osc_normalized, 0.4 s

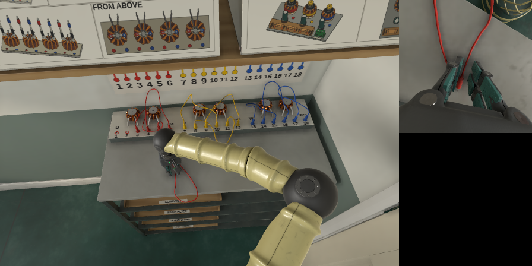R 697 -13 22, 0 0 -100, -40 92 0, 23. Base. Camera 302 -233 965, 53 13 -84, 20 -98 -3

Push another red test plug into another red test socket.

[0.112, 0.052, 0.000, 0.000, 0.000, 0.000, 0.59, 0.000, 0.000, 0.000]
